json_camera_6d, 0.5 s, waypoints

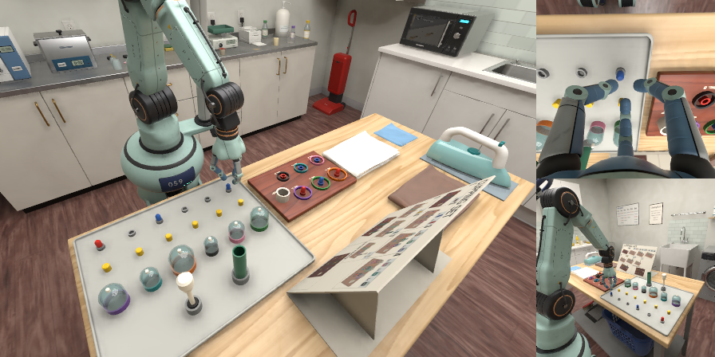R -117 -7 800, -3 76 65, 99 -5 10, 27, tips 0 -21 146, 19 11 146, -19 11 147. Base. Camera 588, 4 -76 -65
{"arm": {"position": [-0.117, -0.007, 0.800], "rotation": [-0.111, -0.649, 0.753, 0.993, -0.050, 0.104], "gripper": 0.027, "thumb": [0.000, -0.021, 0.146], "index": [0.019, 0.011, 0.146], "middle": [-0.019, 0.011, 0.147]}, "base": [0.000, 0.000, 0.000]}

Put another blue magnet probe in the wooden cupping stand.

{"arm": {"position": [-0.131, 0.002, 0.810], "rotation": [-0.111, -0.650, 0.752, 0.993, -0.042, 0.110], "gripper": 0.027, "thumb": [0.000, -0.021, 0.147], "index": [0.019, 0.011, 0.146], "middle": [-0.019, 0.011, 0.146]}, "base": [0.000, 0.000, 0.000]}
